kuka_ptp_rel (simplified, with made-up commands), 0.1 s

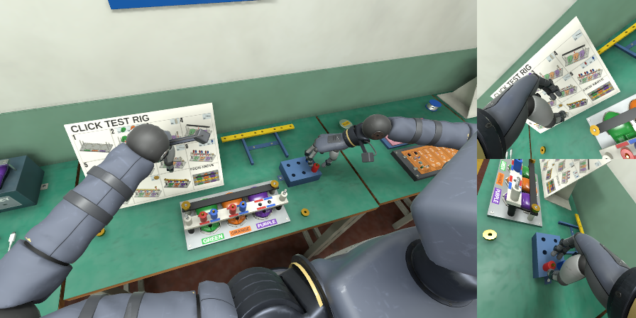R joints 84 64 -94 124 82 -47 2, 442 -158 92, 0 0 -100, 52 85 0, 29, tips 15 25 125, 24 68 126, 6 69 126, -10 40 66, -21 39 59. L joints 132 79 -121 125 75 -69 48, 477 329 222, 1 0 -100, -100 0 -1, 32, tips 15 -23 124, 24 -70 125, 6 -70 126, -10 -40 66, -22 -39 59. Torso joints 640. Base. Camera 64 280 742, 57 -21 -79, -29 -96 5

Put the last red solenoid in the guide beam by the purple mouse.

R: PTP_REL {A1 -0.87, A2 0.02, A3 -0.37, A4 -0.23, A5 -0.84, A6 0.80, A7 -0.14}
R: GRIP(16.7)
R: SET_thumb({thumb_x 0.1, thumb_y 0.9, thumb_z 0.0})
R: SET_index({index_x -1.0, index_y -2.3, index_z 0.1})
R: SET_middle({middle_x 0.0, middle_y -0.9, middle_z 0.0})
L: PTP_REL {A1 0.02, A2 -0.02, A3 0.01, A4 0.04, A5 -0.01, A6 -0.04, A7 0.06}
L: GRIP(32.5)
